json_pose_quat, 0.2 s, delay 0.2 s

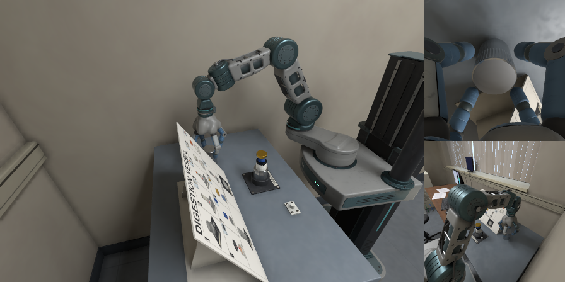R 556 -91 81, 0 0 -100, -39 92 0, 75, tips 0 -47 158, 47 0 158, 0 47 157, -47 0 158. Base. Camera 588 607 572, -5 -84 -54, -99 11 -7
{"arm": {"position": [0.556, -0.091, 0.081], "rotation": [0.000, -0.197, 0.980, 0.000], "gripper": 0.075, "thumb": [0.000, -0.047, 0.158], "index": [0.047, 0.000, 0.158], "middle": [0.000, 0.047, 0.157], "ring": [-0.047, 0.000, 0.158]}, "base": [0.000, 0.000, 0.000]}

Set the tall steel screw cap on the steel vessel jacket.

{"arm": {"gripper": 0.063, "thumb": [0.000, -0.040, 0.158], "index": [0.040, 0.000, 0.158], "middle": [0.000, 0.040, 0.157], "ring": [-0.041, 0.000, 0.158]}}
